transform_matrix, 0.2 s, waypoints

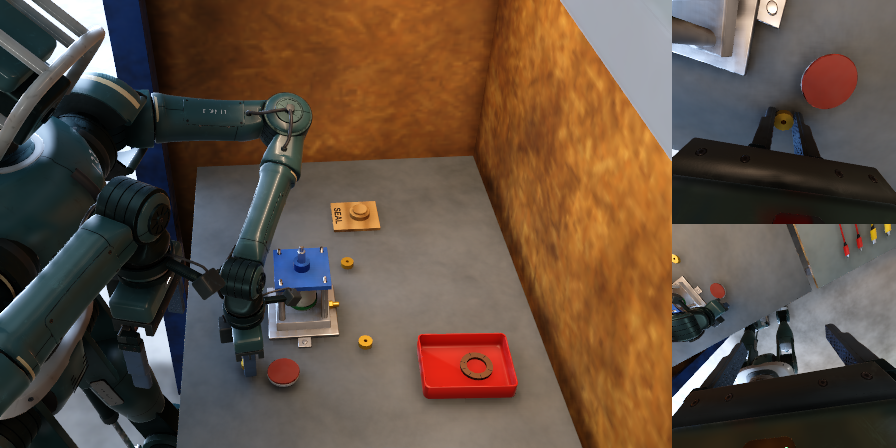R 299 -186 366, 0 0 -100, 0 -100 0, 110. L 323 70 13, 0 0 -100, 36 -93 0, 23. Base. Camera 610 -768 1105, -12 74 -66, 98 17 2
right matrix: 1.000 0.000 0.000 0.299 0.000 -1.000 0.001 -0.186 0.000 -0.001 -1.000 0.366; gripper: 0.110
left matrix: 0.933 0.360 0.002 0.323 0.360 -0.933 -0.004 0.070 0.001 0.005 -1.000 0.013; gripper: 0.023
base: 0.000 0.000 0.000

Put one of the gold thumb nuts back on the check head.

left matrix: 0.865 0.501 0.003 0.323 0.501 -0.865 -0.004 0.071 0.001 0.005 -1.000 0.033; gripper: 0.000
